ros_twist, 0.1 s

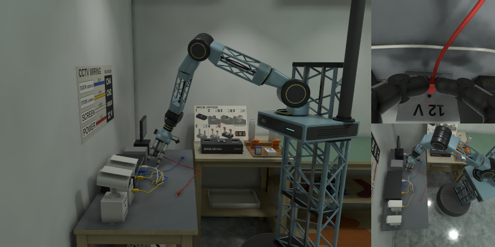R 646 -487 51, 44 -7 -89, 24 97 4, 6, tips 0 -17 158, 30 94 176, 0 13 160, -30 94 177. Camera 1002 1164 611, -31 -93 -21, -95 32 1

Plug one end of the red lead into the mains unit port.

twist: {linear: {x: 0.031, y: -0.012, z: -0.001}, angular: {x: 0.00, y: 0.00, z: 0.00}}
gripper: {position: 0.000}
thumb: {thumb_x: 0.000, thumb_y: 0.000, thumb_z: 0.000}
index: {index_x: 0.000, index_y: 0.000, index_z: 0.000}
middle: {middle_x: 0.000, middle_y: 0.000, middle_z: 0.000}
ring: {ring_x: 0.000, ring_y: 0.000, ring_z: 0.000}
